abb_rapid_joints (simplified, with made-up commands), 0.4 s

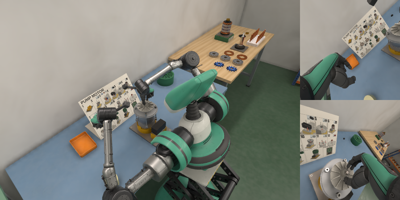R joints 152 9 -105 99 -68 108 -43, 429 -3 257, -1 0 -100, 50 -87 -1, 30, tips 15 24 124, 24 69 125, 6 69 125, -10 40 63, -21 39 57. L joints 86 90 -21 122 103 -99 27, 383 329 331, -1 0 -100, -99 17 1, 14, tips 15 -27 124, 15 -68 126, 6 -44 74, -10 -40 66, -21 -40 59. Torso joints 150. Base. Camera -197 633 1056, 51 -55 -66, -75 -66 -3
T_ROB_R: MoveAbsJ [152.3,8.9,-104.8,98.8,-67.6,107.9,-42.6], v10, fine, tool0;
T_ROB_R: g_MoveTo 30.0;
T_ROB_R: Set_thumb [15.0,24.2,124.3];
T_ROB_R: Set_index [23.9,69.2,125.1];
T_ROB_R: Set_middle [6.1,69.2,125.3];
T_ROB_R: Set_ring [-10.2,40.4,62.8];
T_ROB_R: Set_little [-21.3,38.6,57.0];
T_ROB_L: MoveAbsJ [86.4,89.9,-20.6,122.5,103.3,-99.3,26.6], v10, fine, tool0;
T_ROB_L: g_MoveTo 14.2;
T_ROB_L: Set_thumb [14.8,-26.6,124.3];
T_ROB_L: Set_index [15.0,-67.8,125.8];
T_ROB_L: Set_middle [6.4,-43.7,74.1];
T_ROB_L: Set_ring [-9.7,-39.9,65.9];
T_ROB_L: Set_little [-21.0,-39.5,59.3];
Set_torso [149.8];
Set_base [0.0,0.0,0.0];

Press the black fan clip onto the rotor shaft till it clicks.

T_ROB_R: MoveAbsJ [154.2,9.7,-103.0,94.8,-67.4,111.5,-47.4], v100, fine, tool0;
T_ROB_R: g_MoveTo 35.6;
T_ROB_R: Set_thumb [14.9,21.4,124.3];
T_ROB_R: Set_index [23.9,72.2,125.1];
T_ROB_R: Set_middle [6.1,72.2,125.3];
T_ROB_R: Set_ring [-10.2,40.4,66.2];
T_ROB_R: Set_little [-21.3,38.6,59.0];
T_ROB_L: MoveAbsJ [86.4,89.8,-20.6,122.5,103.3,-99.4,26.6], v10, fine, tool0;
T_ROB_L: g_MoveTo 14.5;
T_ROB_L: Set_thumb [14.6,-26.4,124.3];
T_ROB_L: Set_index [14.8,-67.4,125.7];
T_ROB_L: Set_middle [6.4,-43.8,73.6];
T_ROB_L: Set_ring [-9.7,-39.8,65.8];
T_ROB_L: Set_little [-20.8,-39.5,59.3];
Set_base [0.2,-0.1,0.0];
